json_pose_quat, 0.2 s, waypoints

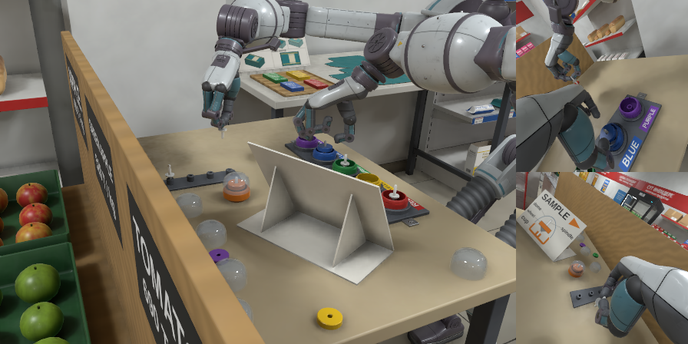R 857 -93 103, 9 7 -99, 73 68 12, 0, tips 24 46 133, 28 67 135, 9 56 79. L 625 -19 56, 3 -2 -100, -88 48 -4, 30, tips 24 -23 134, 24 -92 136, 9 -55 85. Base. Camera 1214 885 477, -38 -82 -43, -91 42 1
{"right": {"position": [0.857, -0.093, 0.103], "rotation": [0.027, 0.399, 0.915, 0.052], "gripper": 0.000, "thumb": [0.024, 0.046, 0.133], "index": [0.028, 0.067, 0.135], "middle": [0.009, 0.056, 0.079]}, "left": {"position": [0.625, -0.019, 0.056], "rotation": [0.007, -0.511, 0.860, -0.018], "gripper": 0.030, "thumb": [0.024, -0.023, 0.134], "index": [0.024, -0.092, 0.136], "middle": [0.009, -0.055, 0.085]}, "base": [0.000, 0.000, 0.000]}

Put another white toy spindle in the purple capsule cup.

{"right": {"position": [0.815, -0.106, 0.107], "rotation": [0.022, 0.388, 0.920, 0.050], "thumb": [0.025, 0.050, 0.131], "index": [0.028, 0.063, 0.133], "middle": [0.009, 0.056, 0.078]}, "left": {"position": [0.663, -0.014, 0.074], "rotation": [0.012, -0.549, 0.835, -0.016], "gripper": 0.028, "thumb": [0.024, -0.024, 0.134], "index": [0.025, -0.091, 0.135], "middle": [0.009, -0.055, 0.092]}}
